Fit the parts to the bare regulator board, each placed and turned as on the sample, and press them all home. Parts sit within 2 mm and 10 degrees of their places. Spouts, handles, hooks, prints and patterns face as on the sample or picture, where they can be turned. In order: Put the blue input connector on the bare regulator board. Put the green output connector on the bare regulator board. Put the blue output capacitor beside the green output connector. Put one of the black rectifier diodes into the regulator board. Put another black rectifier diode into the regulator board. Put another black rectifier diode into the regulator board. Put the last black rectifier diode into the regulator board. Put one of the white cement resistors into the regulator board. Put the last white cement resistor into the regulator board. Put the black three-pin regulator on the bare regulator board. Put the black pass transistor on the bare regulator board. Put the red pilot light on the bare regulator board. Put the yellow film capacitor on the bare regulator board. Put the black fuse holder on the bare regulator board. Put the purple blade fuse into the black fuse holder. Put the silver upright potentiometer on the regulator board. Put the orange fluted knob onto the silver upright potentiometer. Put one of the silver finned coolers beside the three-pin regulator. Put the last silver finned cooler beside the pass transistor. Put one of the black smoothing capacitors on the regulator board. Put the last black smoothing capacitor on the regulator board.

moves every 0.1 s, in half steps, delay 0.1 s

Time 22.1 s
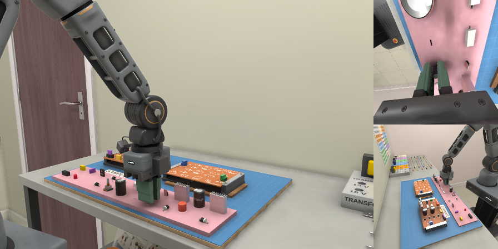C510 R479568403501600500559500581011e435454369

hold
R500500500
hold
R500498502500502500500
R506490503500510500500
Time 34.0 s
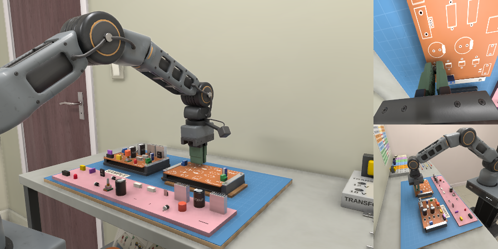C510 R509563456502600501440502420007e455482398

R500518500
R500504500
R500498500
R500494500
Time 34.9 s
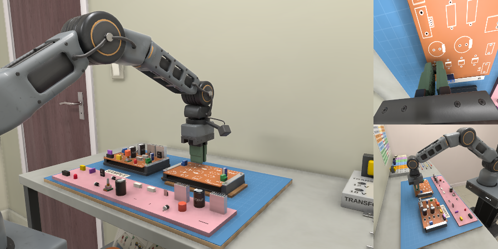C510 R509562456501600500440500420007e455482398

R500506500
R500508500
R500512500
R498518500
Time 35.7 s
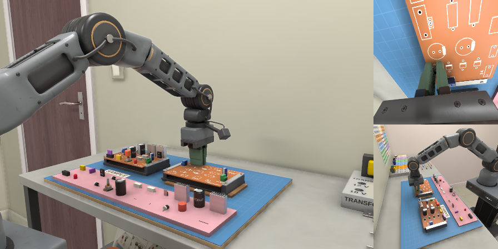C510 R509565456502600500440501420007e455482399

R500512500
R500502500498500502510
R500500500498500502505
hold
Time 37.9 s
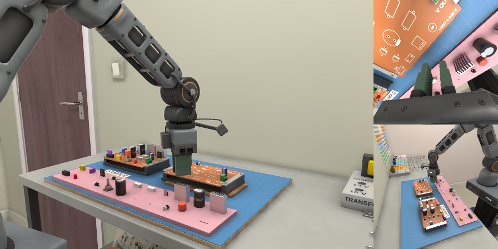C510 R496559418501600500533500406017e443460377

R466508394498420502500
R472516413498436502500
R483528446498458500500
R492536475500480500500
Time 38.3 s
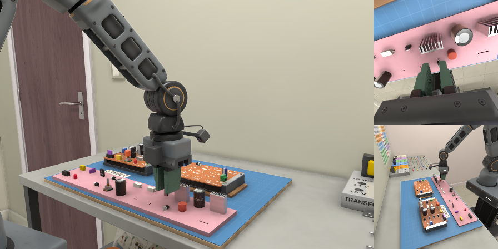C510 R489561398501600500576500435017e436454366

R497534492500492500500
R500522498
hold
hold
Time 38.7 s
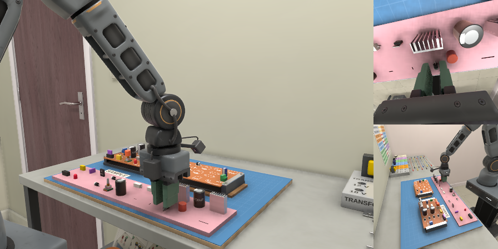C510 R488567396501600500580500440017e439454367

R502500500
hold
R500502500
R500508500500498500500
R500514500
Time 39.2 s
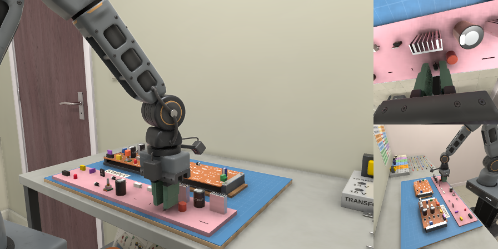C510 R489568396501600500580499440017e439455367

R500514500498498500500
R500510500
hold
hold
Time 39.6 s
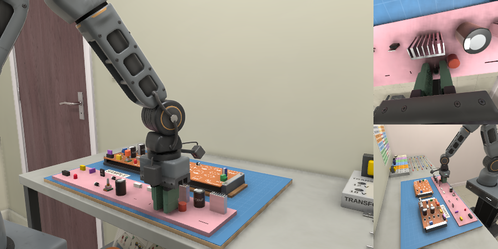C510 R489570396501600499581499441017e441456368

R500500500502500500483
hold
hold
hold
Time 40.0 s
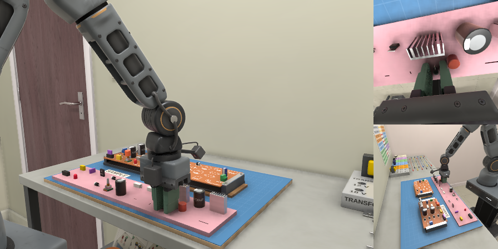C510 R489570396501600500581499441017e441456368

hold
hold
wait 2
R500490500
R500478500
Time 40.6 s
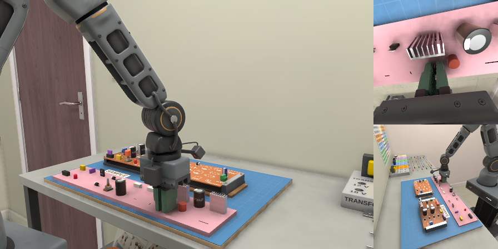C510 R489570396501600500581499441007e441456368

R500458500500498500500
R501446506498494500500
R508448525500480500500
R514462548500462502500
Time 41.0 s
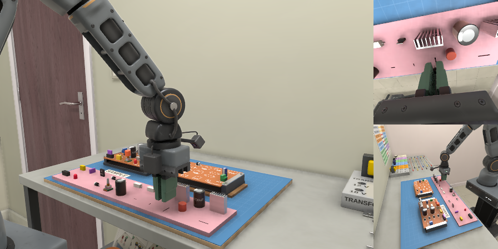C510 R489562396501600500582499443007e436453365

R523480577500440502500
R529494597500422500500
R534500610500412500500
R533502614500408500500
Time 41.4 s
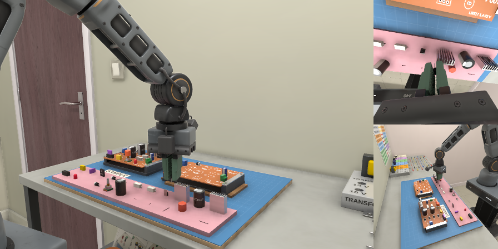C510 R493557411500600499598500479007e439456371

R533502616502406500500
R533506616502406500500
R532514608502412500500
R529524597502422498500
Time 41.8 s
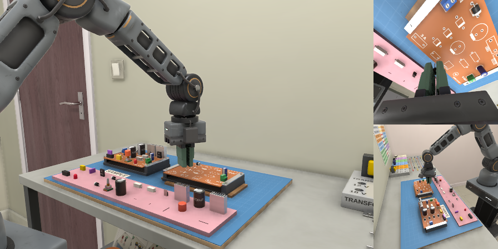C510 R500558435500600499590500545007e447465385

R521526572502442498500
R514520544502464500500
R508510521502482500500
R503504506
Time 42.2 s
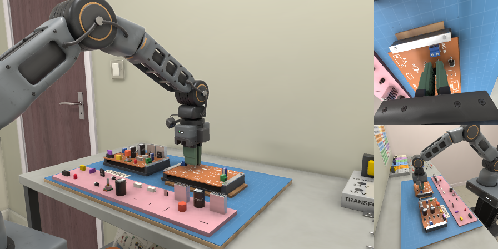C510 R505562450500600500562500578007e452476395

hold
hold
hold
hold
R500502500
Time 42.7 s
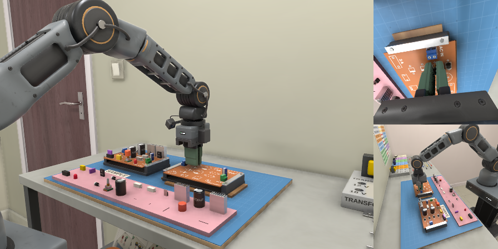C510 R506563451500600500560500580007e452477395

R500504500
R500506500
R500506500
R500512500
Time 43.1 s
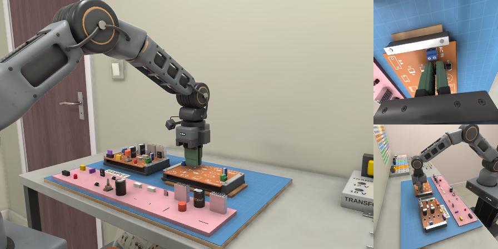C510 R506563451500600500560500580007e453477395

R500518500
R500522500
R500522498
R498522498498500500500
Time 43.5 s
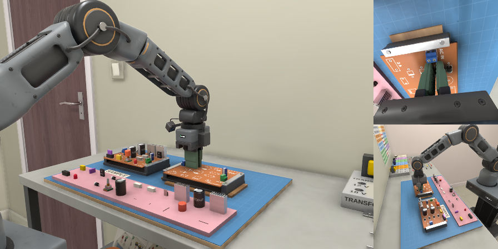C510 R506565451501600501560499580007e453478396

hold
hold
R500512500
R500502500498500502510
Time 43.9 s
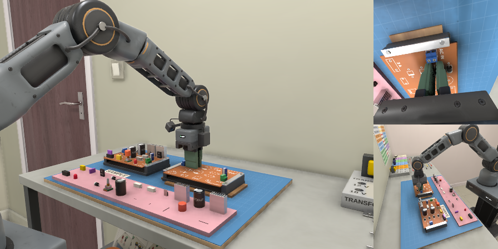C510 R506565451501600501560499580007e453478396

R500500500498500500505
R500500500500500500500
hold
hold
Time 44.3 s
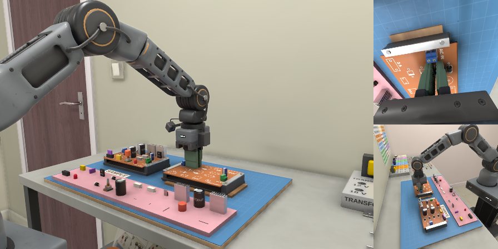C510 R506565451501600500560500580009e453478396

hold
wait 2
R500490500
R498478500
R486460499
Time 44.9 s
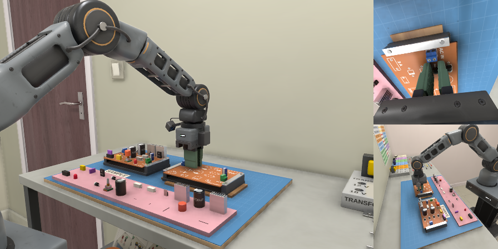C510 R506564451501600500560500580012e453477396

R464450495500500500512
R429454489
R397468486
R373484484
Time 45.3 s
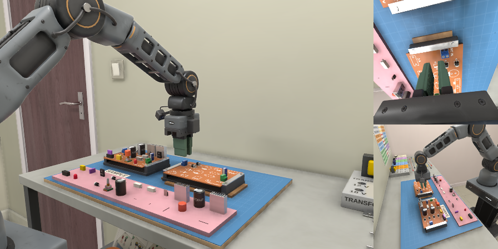C510 R495555450501600500560499580012e447470392

R361496481
R357506478
R359516478
R381530483
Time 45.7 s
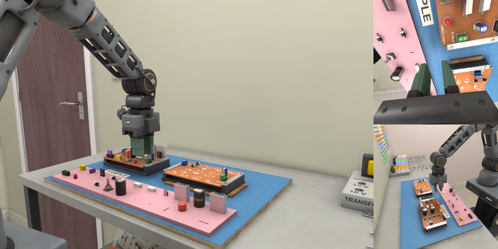C510 R467554446501600500560499580024e432459385

R409544487
R444552493
R474550498
R492538499
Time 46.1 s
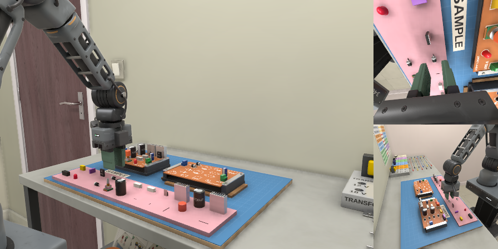C510 R450563444501600500560499580024e425457384

R498522500
R500510500
hold
hold
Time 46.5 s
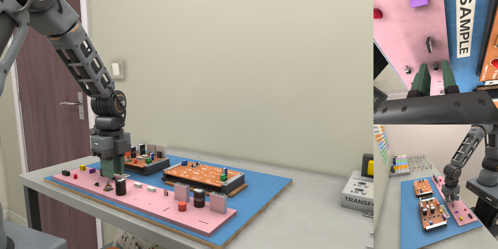C510 R450567444501600500560500580024e426459387

hold
R500508500500500500490
R500514498
R500514498
R500508500
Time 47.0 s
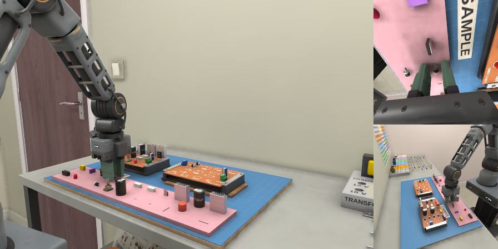C510 R450569444501600500560500580019e426459388

hold
hold
R500500500500500500486
hold
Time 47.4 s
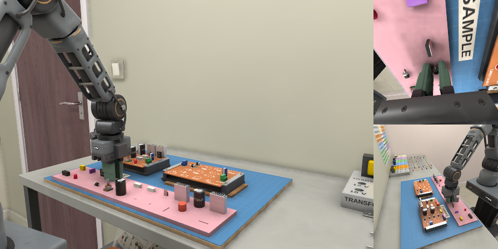C510 R450570444501600500560500580010e427460389

hold
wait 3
R502490500
R502478500
R500464500
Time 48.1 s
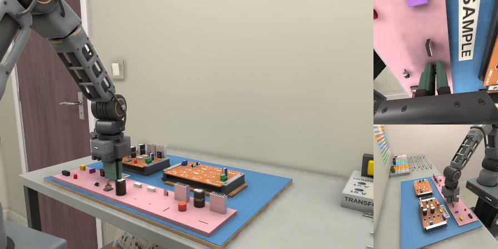C510 R450569444501600500560500580007e426459388

R502456500500504500500
R510462501500518500500
R522478500500536500500
R534492501500558500500
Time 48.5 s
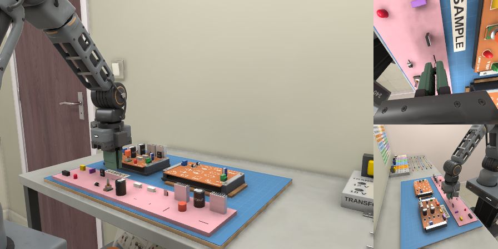C510 R450561444501600500564499577007e425457384

R544498502500576500500
R550500503500586500500
R552500503500590500500
R552502503500590500500
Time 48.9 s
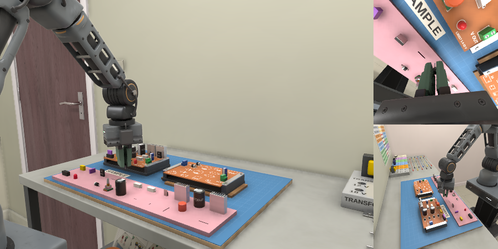C510 R459560444501600500593499536007e428458385

R554500503500590500500
R554500503500590500500
R552500503500592500500
R552500503500592500500
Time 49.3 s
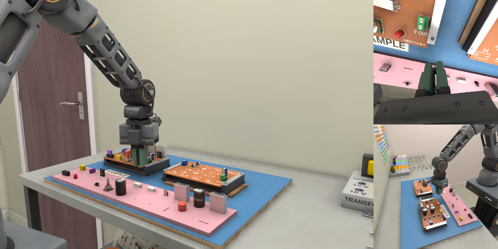C510 R470560445500600500596500472007e433460387

R552500503500590498500
R552500503500590498500
R552500503500592500500
R552500503500590500500
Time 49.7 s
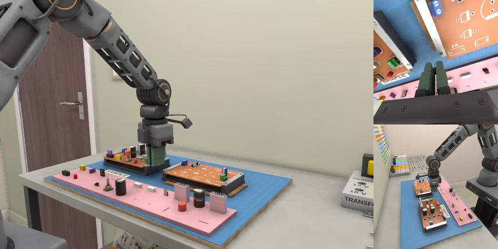C510 R481560445501600500559500419007e439463388

R552500503500590500500
R552500503500590500500
R552500503500590500500
R548502505500584498500
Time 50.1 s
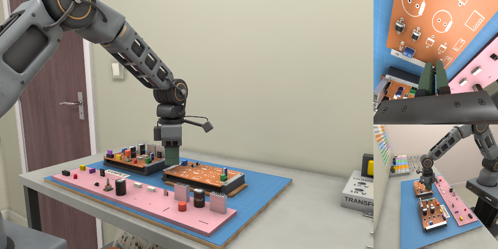C510 R492561445500600500497500400007e444467390

R544504502500576498500
R532508501500558500500
R520510500500536500500
R508508501500518500500
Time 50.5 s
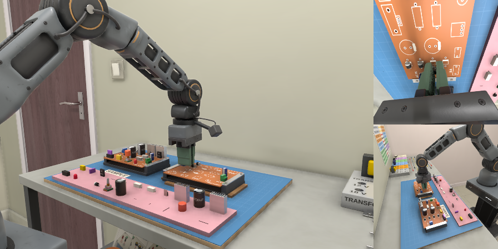C510 R501561446501600500446500416007e449471392

hold
R500500500
hold
hold
R500502500
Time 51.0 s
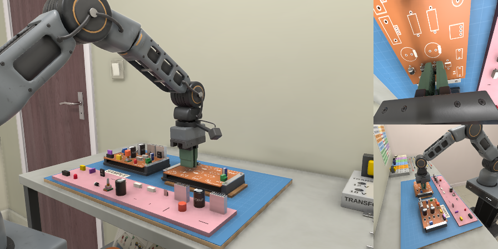C510 R502562446501600500440500420007e450472392

R500504502
R500506502
R500508500
R500512500
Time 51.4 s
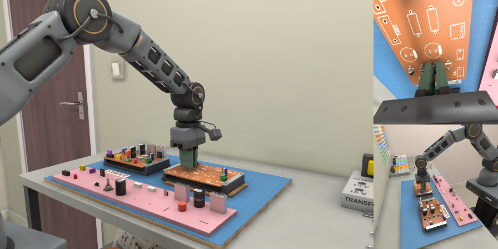C510 R502563446501600500440500420007e450473392

R500518500
R500524500
R500526500
R500522500
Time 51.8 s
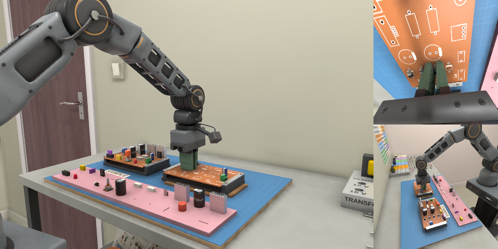C510 R502565446501600500440501420007e451473393

hold
hold
R500512500
R500502500500500500510
R500500500500500500505
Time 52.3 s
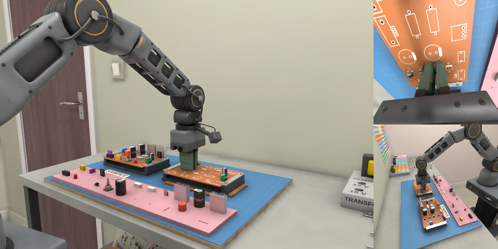C510 R502565446501600500440500420007e451473393

hold
hold
hold
hold
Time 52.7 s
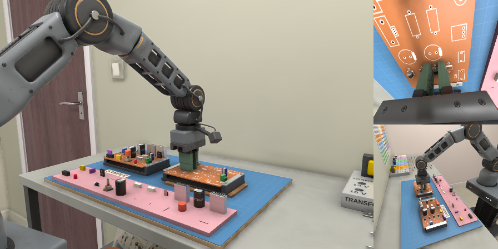C510 R502565446501600500440500420012e451473393

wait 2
R500490500
R498480500
R486476497
R469478493
R437486486
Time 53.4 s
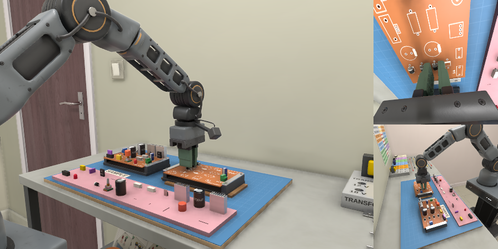C510 R501562446501600500440501420012e449471392

R410494477500500500512
R386498473
R374500470
R368500469
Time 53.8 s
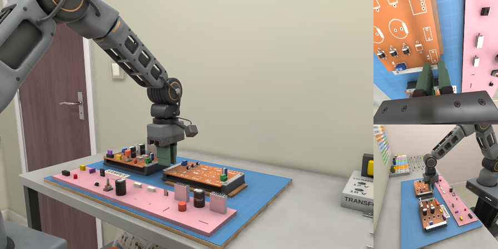C510 R484560442501600500440501420017e439463387

R370500469
R372506470
R378514472
R404526477
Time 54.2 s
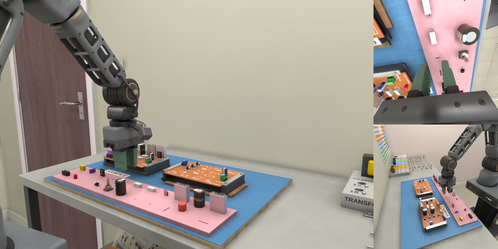C510 R457560436501600501440501420024e426455379

R435534484
R465532493
R486522499
R498510500
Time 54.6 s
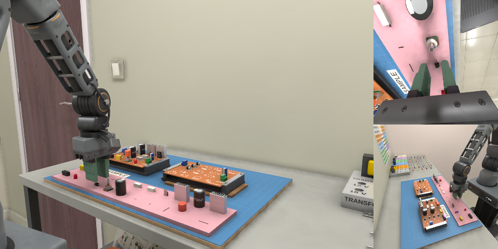C510 R441566433501600500440501420024e421454379

hold
R500500500
hold
R500502500500500500490
R500508500
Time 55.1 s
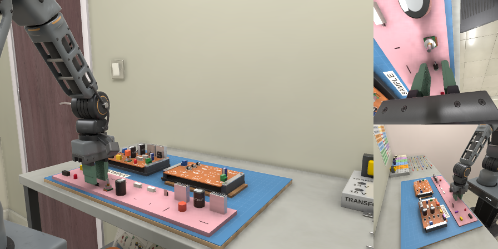C510 R441567433501600500440501420024e421454379

R500514500498502500500
R500514502
R500510502
hold
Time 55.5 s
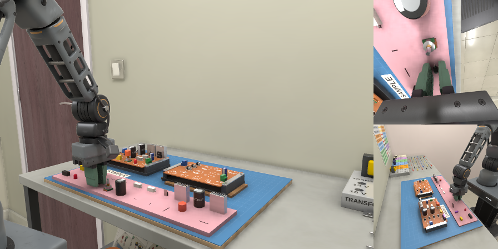C510 R441570433501600499439500421014e422455381

hold
R500500500500500500486
hold
hold
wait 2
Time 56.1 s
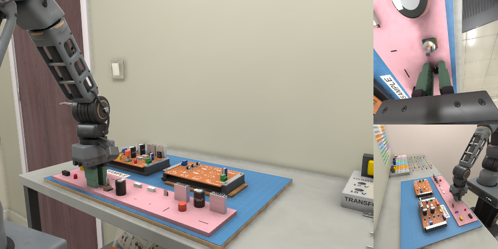C510 R441570433501600500439500421009e422455382

hold
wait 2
R500490500
R500478498
R502462500502498500500
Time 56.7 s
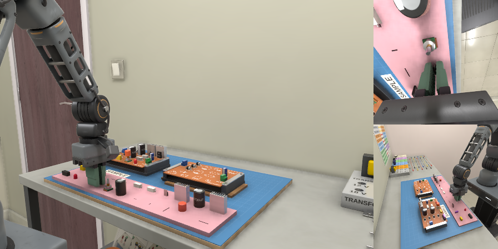C510 R441569433501600500439500421007e422455381

R506452501500494500500
R516458504500478500500
R526472504500458502500
R540488506500438502500
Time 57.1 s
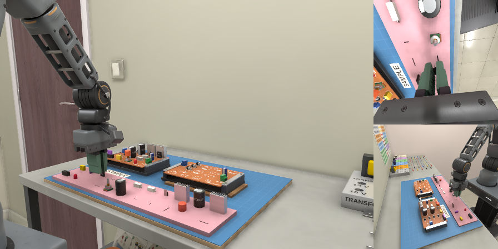C510 R443560433501600500448501414007e420452376

R549496509500422500500
R555500509500412498500
R555500509500410498500
R557500510500410500500
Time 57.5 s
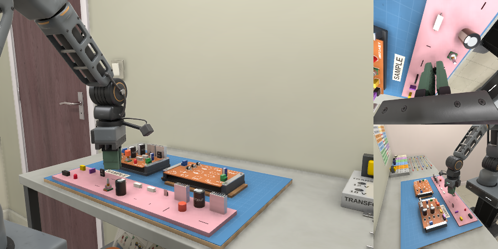C510 R453559435501600500502500400007e424453377

R557500510500410500500
R557502510500408500500
R556502507500410500500
R555500509500410500500
